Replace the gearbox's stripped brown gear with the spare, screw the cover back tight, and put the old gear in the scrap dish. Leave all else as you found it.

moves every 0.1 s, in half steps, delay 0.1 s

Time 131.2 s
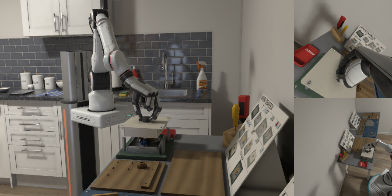C510 R497574580500600500598500480027t524539676i534588678m509588678r486561579l469559572e434457667

hold
hold
hold
hold
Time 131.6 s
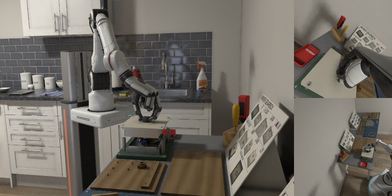C510 R497574580500600500598500480027t523539676i534587678m509588678r486561579l469559572e434457667

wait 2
R500502502498496498500
R500510500498494498500
R500520500
R502524500
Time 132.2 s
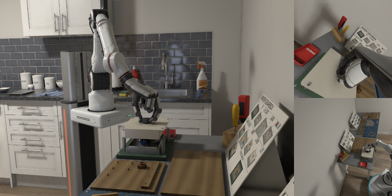C510 R497576580501600499598499482027t522539676i534587678m509588678r486561579l469559572e435458665

R500522504
R498516504
R498506502
hold
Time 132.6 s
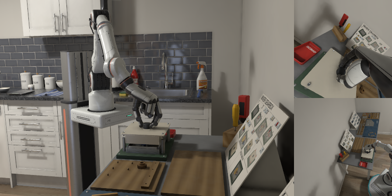C510 R497582580501600500598499482027t522539676i534587678m509588678r486561579l469559572e436459662

hold
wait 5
R500496502
hold
hold
